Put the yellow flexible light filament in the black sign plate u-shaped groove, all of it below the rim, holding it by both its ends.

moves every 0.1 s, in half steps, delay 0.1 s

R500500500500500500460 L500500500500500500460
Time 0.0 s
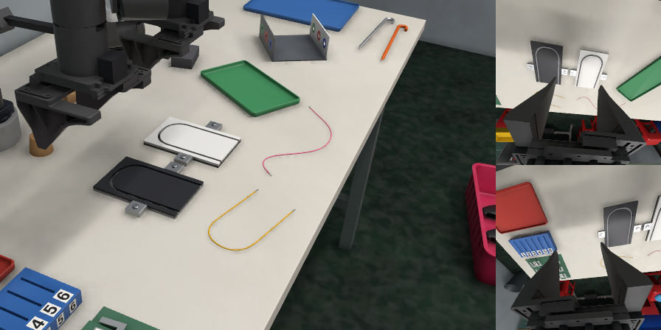C536 R450609407500600500539500592075 L471609454499600499541501591075

R522506499501494496460 L511506494500494500460
R559514500503484490460 L528516484500484500460
R599524500506472483470 L547526473500472500467
R634530501506460473500 L562534465500460498500
R648534501509452466500 L569536460497452496500
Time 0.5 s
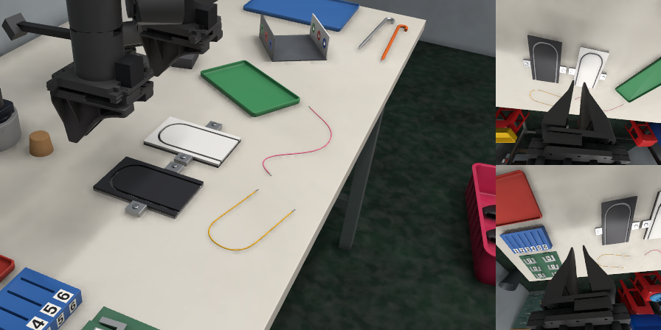C536 R457611406503600502535498594017 L475611453499600500535500594016

R652534500509446464500 L571536459497448496500
R652534500511442462500 L573536457497446494500
R648532501511440462500 L571536458497444494500
R642532502511440462500 L569538458497442494500
R636532505511440462500 L567536460497442496500
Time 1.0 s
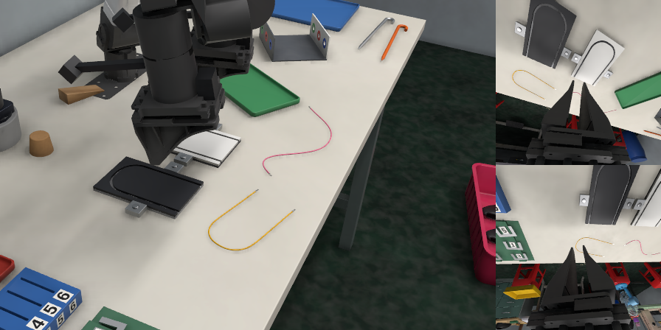C536 R482617406519598509507489599017 L487618447499600500507500600016

R628530506509440462500 L565536460497442496500
R622530507509440462500 L563536463499442496500
R616528508509440462500 L559536463499442496500
R608528509511440462500 L558536465499442496500
R600526510511440462500 L556536468499442496500
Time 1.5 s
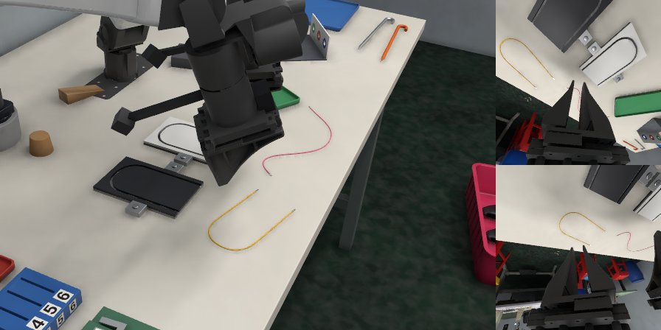C536 R503624405532592522474487596017 L498625441500600500475500597016

R593526511511440462500 L554536468499440494500
R587524512508440460500 L554536470499440494500
R581524513508440460500 L552536470499440494500
R573524514508440460500 L550536471499440496500
R566524513510440460500 L546536471499440496500
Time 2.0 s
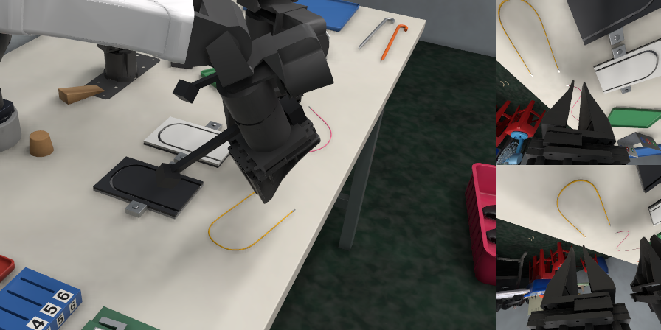C536 R517630406539584537444490582017 L506631437501600501446499584016

R561526514509444462500 L545538473499444496500
R557526516509452466500 L545538473499450496500
R549528519506462473500 L545540473499462496500
R540528523 L543538474
R529522522 L535532479
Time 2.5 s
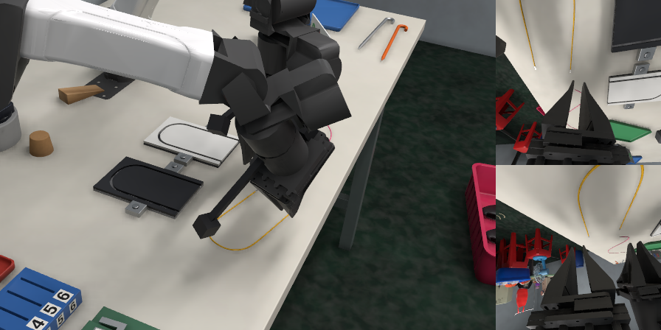C536 R525636407541576551424498564017 L512638433501600502425499566016

L526522486
L517512491499494496500
hold
R507498505
hold
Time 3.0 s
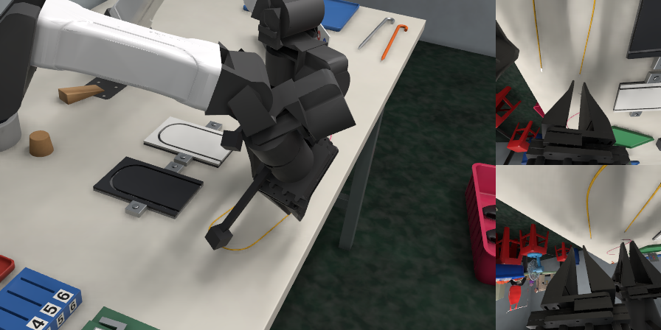C536 R528638409541574553421500561017 L515641430501600501422500563016

hold
L504506497
L499514496501496496500
R503500506502496498500 L497520494
L499526496501494496500
L503524495
L507520495
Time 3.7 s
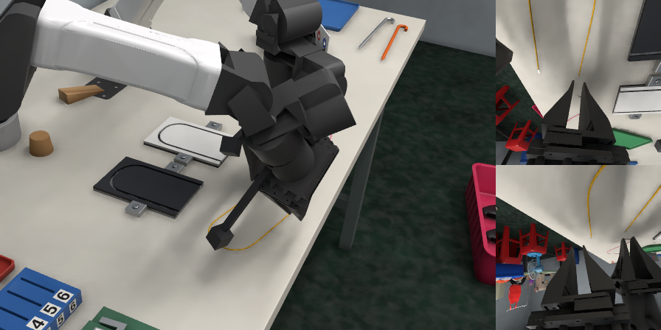C536 R528638409541574553421500561017 L514643430501600502422499562016

L507514495
L507510495
hold
hold
hold
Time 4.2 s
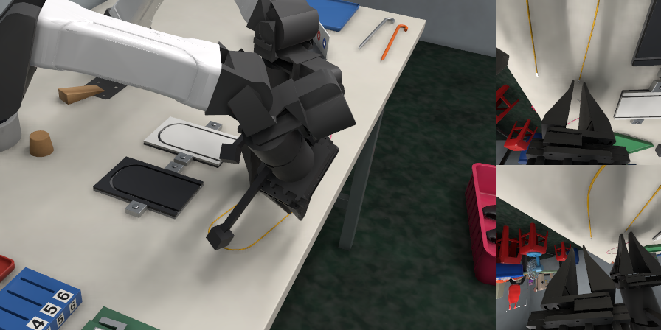C536 R528638409541574553421501561017 L514646430502600502421501562016

L506506501
L508510503
L508516503
L506518501
hold
L506510499
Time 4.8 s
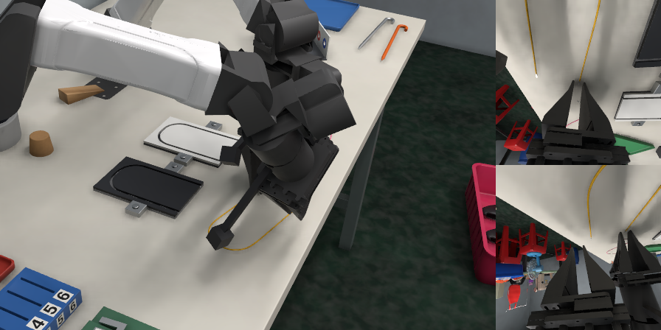C536 R528638409541574553421501561017 L515647430502600502421501561016

L506510499502500498497
hold
L508508497501500496497
hold
L512508496499498496497
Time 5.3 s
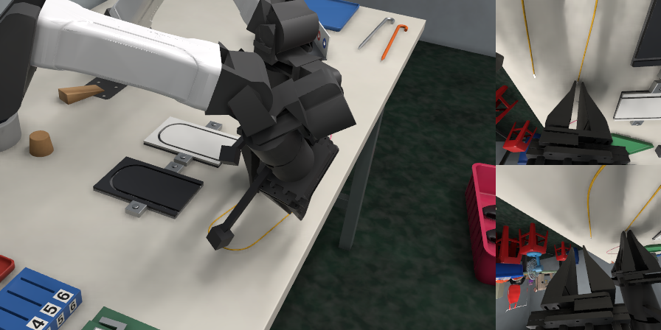C536 R528638409541574553421501561017 L514647430501600502421500561010

hold
L512510496499498496497
hold
hold
hold
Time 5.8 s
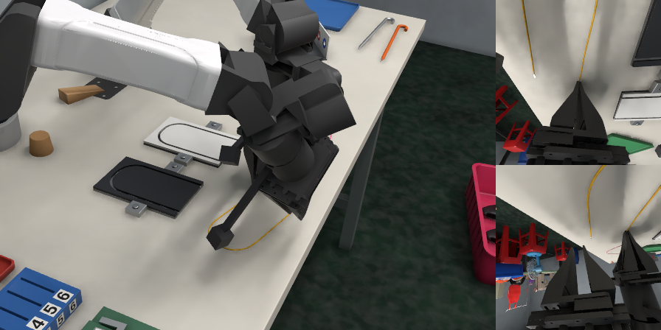C536 R528638409541574553421501561017 L514647431501600502421500561001

R505506518 L507500495492500485500
R505512532 L507494493484500476507
R507520548502496500500 L507490493479500469500
R510526555502496500500 L511488492479500467500
R509528549 L518488487480500471500
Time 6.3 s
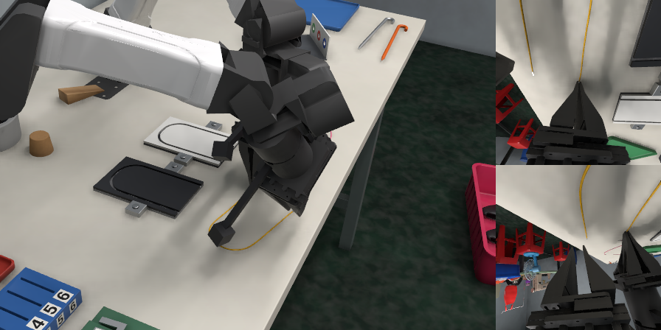C536 R528640413540574554419500559017 L513646431508600497422508562002

R510526539500500500500 L524490482482498474507
R507520523
R508516511 L520492483490498487500
R507510503
R506508499500502498500
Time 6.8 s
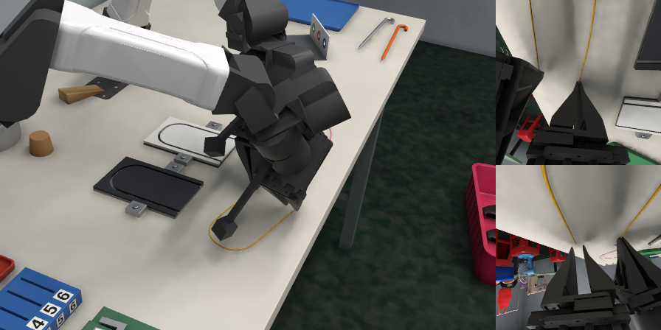C536 R528643420538574556418499557017 L514646430518598490423520561002

L507494495
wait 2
R506506497
R507510495
R507516495
R507520495
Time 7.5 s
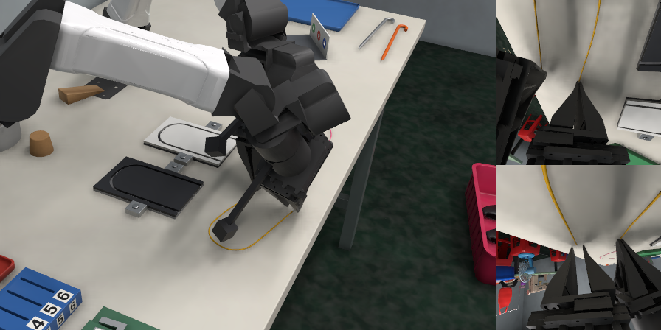C536 R528644420539574555418499558017 L515646430519598489424521561002

hold
R508514497500502498497
hold
R508512497498502498497
R507512495
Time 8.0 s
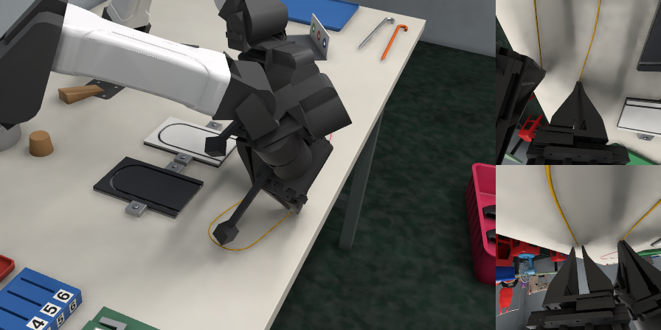C536 R529645419538573556418499558013 L515646430519598489424521561002

R505512495498500500497
hold
R501512496498500500497
hold
hold
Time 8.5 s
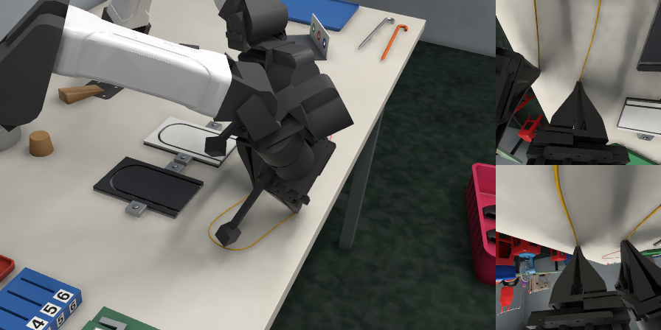C536 R530645419539573556418499558001 L515646430519598489424521561002

hold
hold
R499512496496502503507
hold
hold
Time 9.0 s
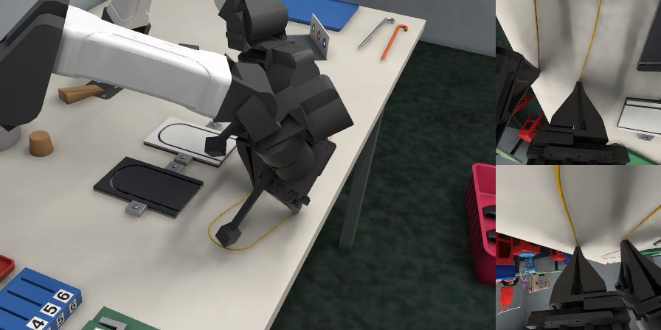C536 R530645419539573557418499558001 L515646430519598489424521561002

hold
R491486495498512502504 L496478503499508496504
R483460496499524504500 L489460506501520496500
R469436492501540506500 L479440507503534495500
R460418490503552504500 L467428511507548495500
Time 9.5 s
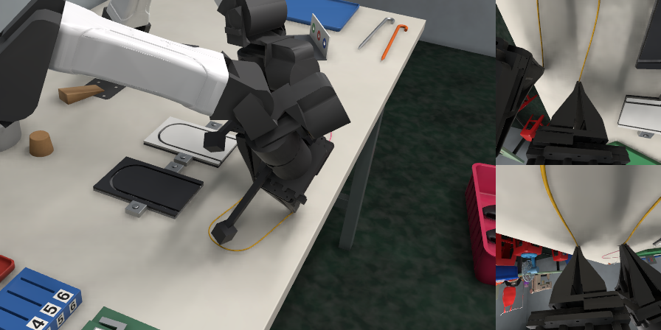C536 R528643419540573555420499561001 L515643430520597488426523563002

R454414486504560501500 L458424514510556497500
R449420483506564499500 L448426518512560496500
R445424484506566499500 L440432521512560498500
R439426485508568499500 L434436522512562498500
R435430487508568497500 L430440522512562498500
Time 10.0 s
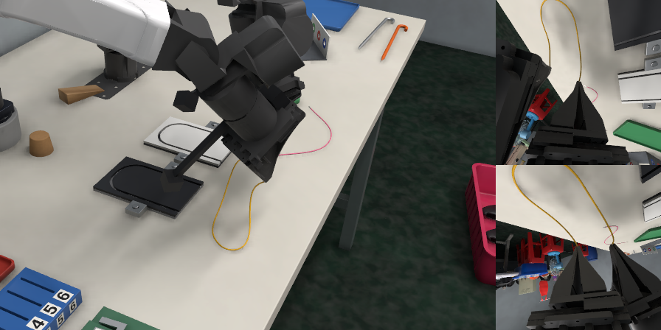C536 R516629418553574542442495581001 L509629430521596484448525582002

R430436490508570497500 L428442522512562496500
R424444491508570497500 L426446523512562496500
R418450492508572497500 L426452521510562497500
R412458494508572499500 L425458523510562497500
R408462495506572499500 L423464525507562495500
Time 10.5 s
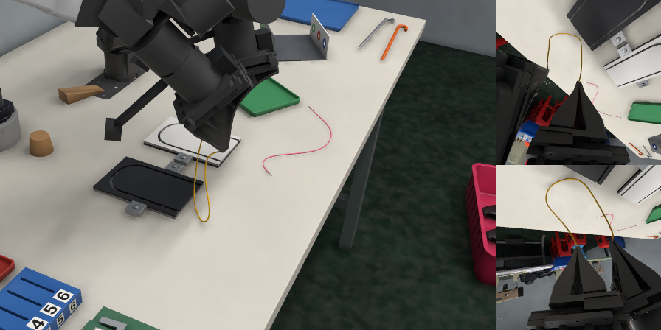C536 R500618418564573524473492596001 L497618431519596481479522595002

R407468497506572499500 L423468525507560495500
R402478496504574501500 L425474525507560495500
R398486496505574503500 L429480524507560493500
R398492496503576504500 L431484524505560493500
R401498498501570504500 L435488526503554493500
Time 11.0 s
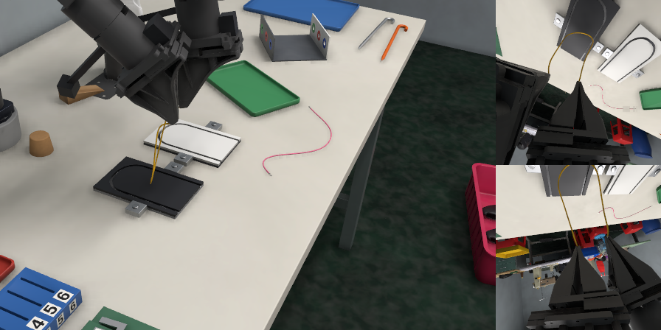C536 R482611422570571504507487599001 L484613434517596478514520597002

R407504497500562502500 L439492525503546495500
R419508496498550502500 L445496522
R432510492 L454500517502520500500
R454508490 L467502513
L479502509500506500500
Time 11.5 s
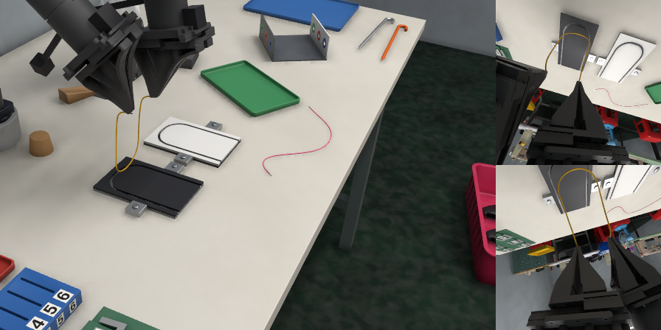C536 R467612425568572487533486593001 L474612438514596476535518592002

hold
hold
hold
hold
hold
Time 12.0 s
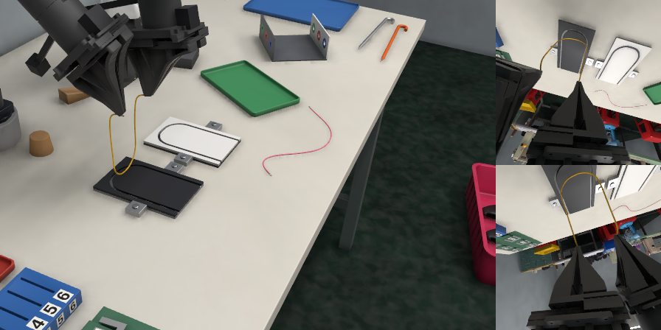C536 R465612425567572483537487592001 L472612439513596476537517591002

R497500492498502500500
hold
hold
hold
hold
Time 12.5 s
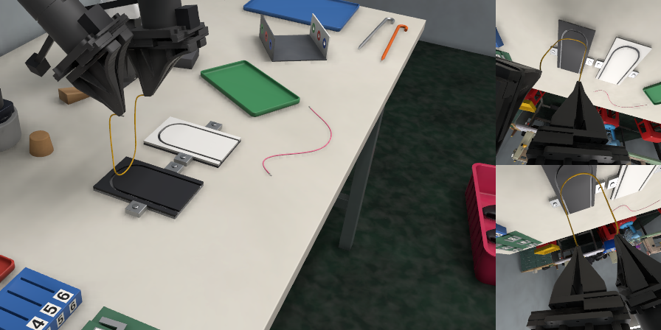C536 R465612425567572483537487592001 L472612439513596476537517591002

hold
hold
hold
hold
hold
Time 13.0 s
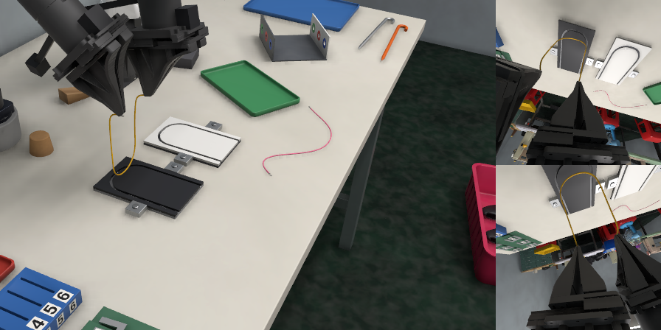C536 R465612425567572483537487592001 L472612439513596476537517591002

hold
hold
R499502494
R503510493 L504502501
R509520493 L508508503498502500500
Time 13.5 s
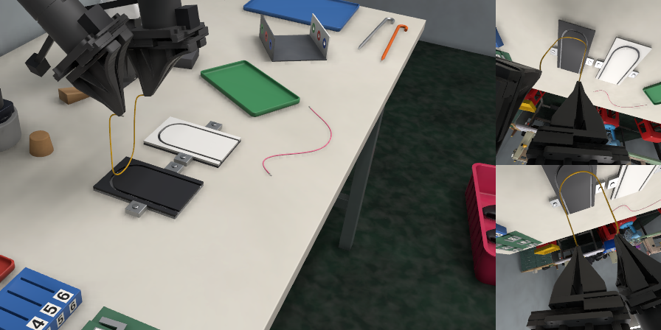C536 R465612425567572483537487592001 L472612439513596476537517591002

R511526492498502500500 L510516503
R518526495 L512522496498504502500
R524524497 L519526489
R534526495500498498500 L529530480496506503500
R551530491 L546534471496506501500
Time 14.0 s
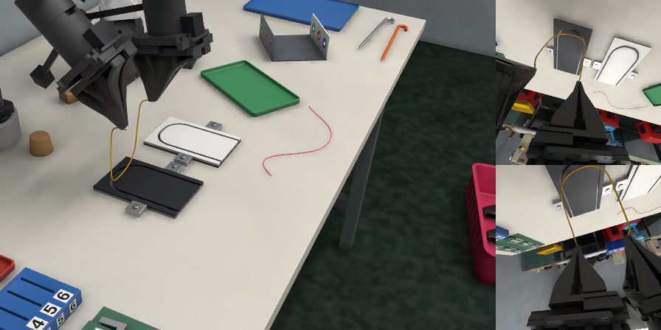C536 R467617422565573480540489591001 L474616440513597478536517592002

R568534484 L563538463
R582540480 L574540455
R586546480503494495500 L580546452
R582556480 L576556451
R576562481 L568566452
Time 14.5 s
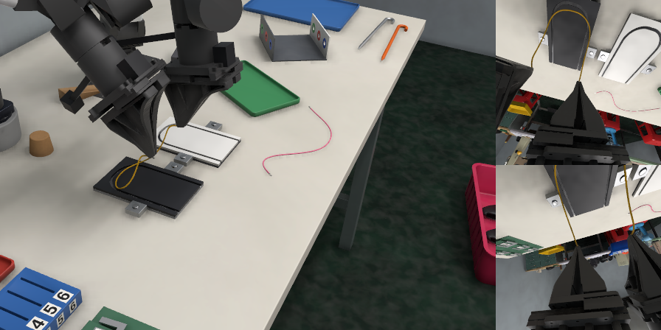C536 R478625416564573478542491591001 L486624435512597478536516592002

R566566484505492493500 L556572454
R559566487 L544574457
R551562493 L537570462
R546556495 L534564467
R542546500 L532554471
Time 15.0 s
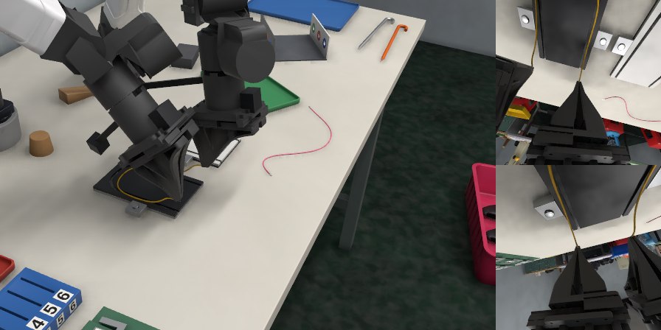C536 R487639411564574479541491591001 L495637429511597478537516592002

R540534500 L531542473
R539522503 L527530476493504497500
R535512503 L523518480
R527504504 L518508483
R521498505 L512504488
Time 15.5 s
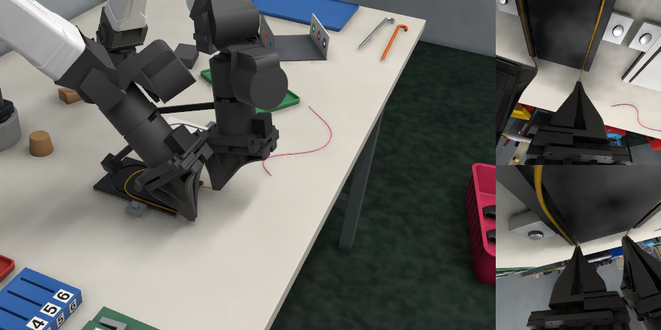C536 R492645410565573480540489591001 L499644426512597477537517591002

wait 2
R507498503
hold
R505498505
R495494511 L493496497
R486490516 L484492500
R476488518 L474490504
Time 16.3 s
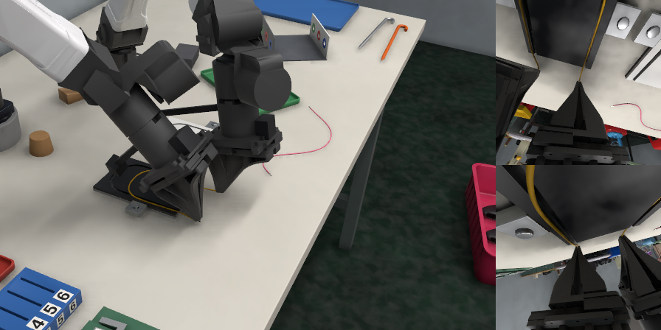C536 R493645410566572481539488592001 L500645425513596476538517591002

R470490514 L471488508
R469492509 L473490506
R470494504 L477490505
R472496502 L480492505
R474498500 L482494505
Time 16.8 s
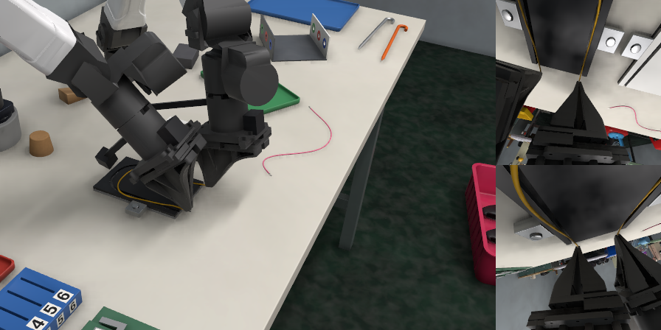C536 R489643414567572483536487592001 L495643427512596476540517590002

R478500499 L484496502
R482500499 L490498501
hold
L499496496
hold
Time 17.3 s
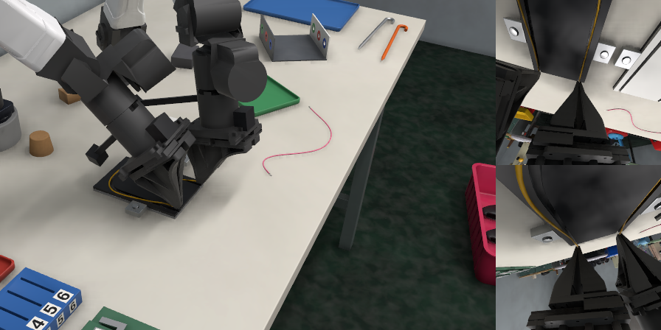C536 R486643415567572483537487592001 L492643429511597476540517590002

hold
R503502492 L509500495
R510506488 L517506493
R514510488 L521508493
R517512491 L519510489
R514512496 L513512492
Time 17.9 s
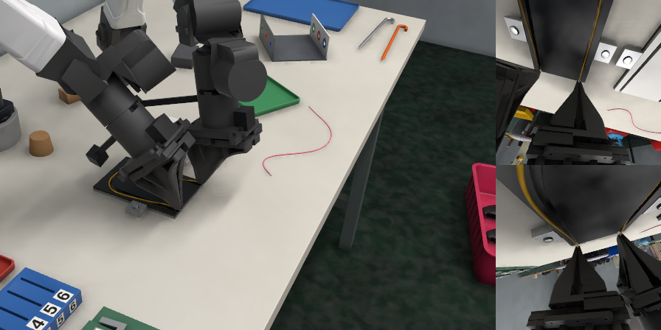C536 R486644413567572482538488592001 L493644429512596476539518591002

R508514499 L507514495
R504512501 L504514497
hold
hold
hold
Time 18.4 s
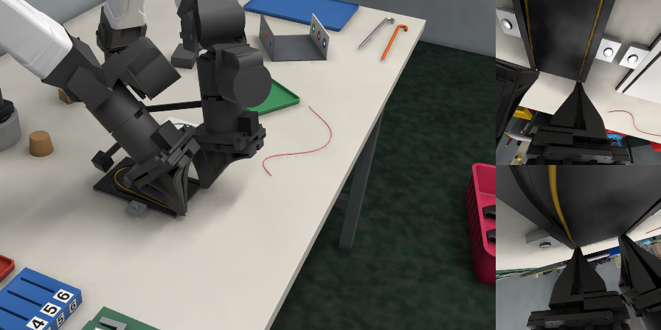C536 R488646413567572481539488591001 L494645428512596476538518591002

hold
R494494503 L498492498
R490486503 L492482499
R486484504 L490480499
R484488502 L490484503
R482496503
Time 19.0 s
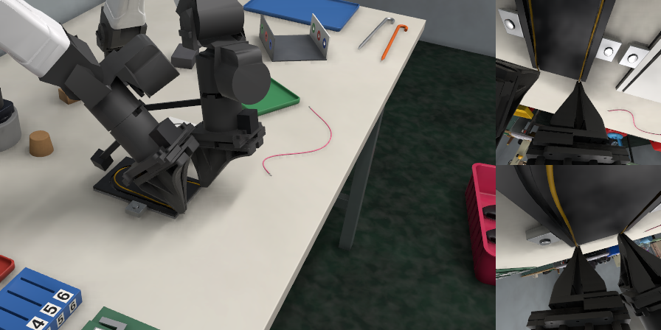C536 R487644413568571482538487592001 L493644428512596475539519590002

R484500500 L493496505
R484502498
R488500498 L495498505
R490500497
L497498505
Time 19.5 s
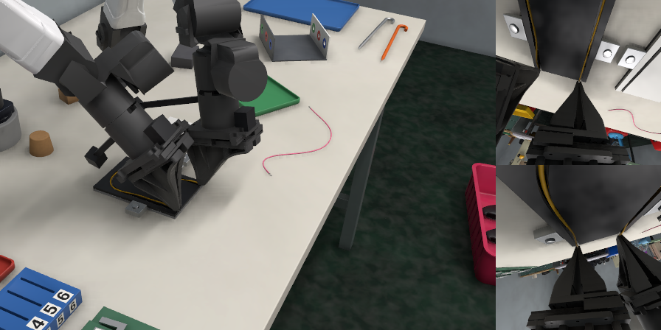C536 R485644414567572483537487592001 L492643428512596475539519590002

hold
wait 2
R507502495 L503498506
R517506491 L507500507
R521508493 L509504505
R520510495 L508506501
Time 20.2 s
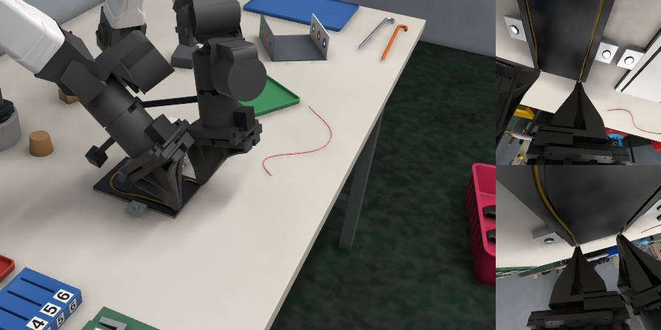C536 R486644413567572482538487592001 L493644429512596475539519590002

R512512496 L510508499
R506512499 L512510496
R504512501 L509512495
L509514495
L509514495
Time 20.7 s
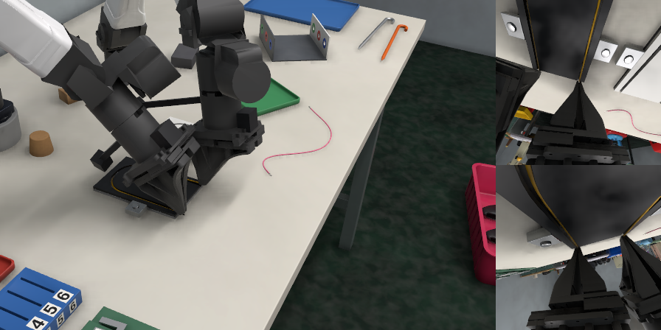C536 R487645413567572482538488592001 L493644429511596476538518591002

L509514495
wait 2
L511508494
L511504492
L513504492
hold
L513508492
L513512492
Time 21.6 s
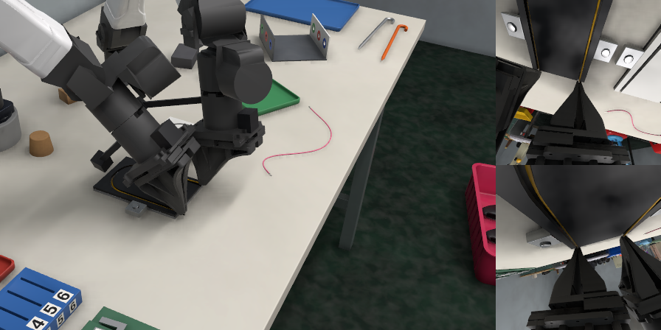C536 R487646413567572482538488592001 L494644429510597476538518591002

L513514492
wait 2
L513504492
L515498490
L517496490
L519498489
hold
L519502489
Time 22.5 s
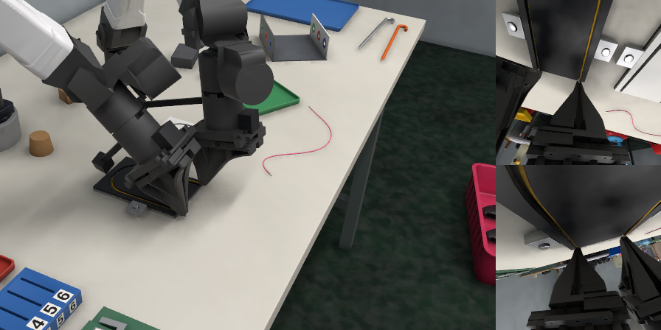C536 R488646413567572481538488592001 L494644429510597477538518591002

L519506489
L519510489
L517512490
L517514490
hold
L517512490
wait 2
R494502501 L517508490
R492498501 L517502490
L517498490
R492498501 L517496491
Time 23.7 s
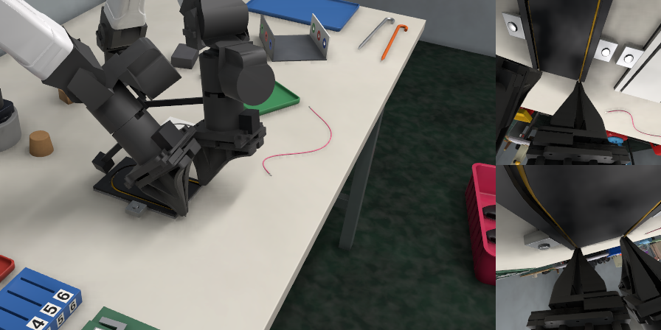C536 R488646413568571482538488592001 L494644429509597477538518591002

L517496491
L517496491
R494500501
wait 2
R494496501 L517494491
R494494501 L519490489
R494492501
L519492489
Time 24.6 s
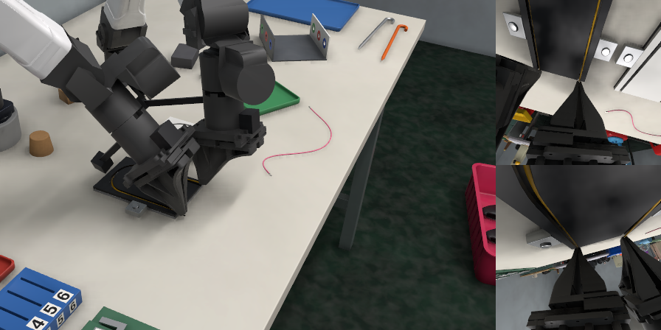C536 R487645413568571482538488592001 L494644429509597477538518591002

hold
hold
hold
R496494503 L519498491
L521500491
R496494503 L521504491
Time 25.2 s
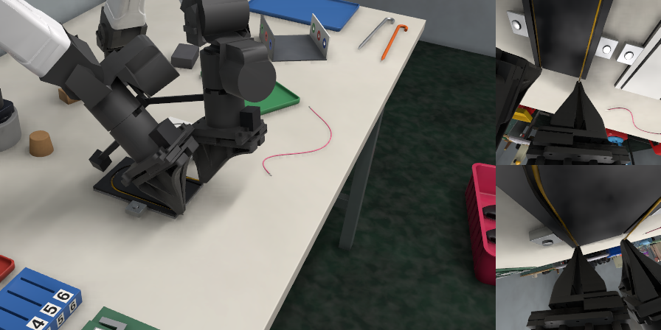C536 R487645413567572482538488592001 L494643428509597476538519591002

L521510491
L519514491
L519518491
R502504500 L517516491
R506510497 L513514492
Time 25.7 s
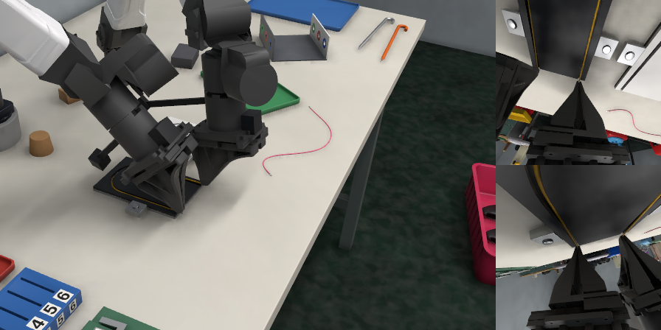C536 R487644413567572482538488592001 L494644429509597477538518591002

R507514495 L509508493
R508514497 L507506495
R506512499 L507502495
hold
hold
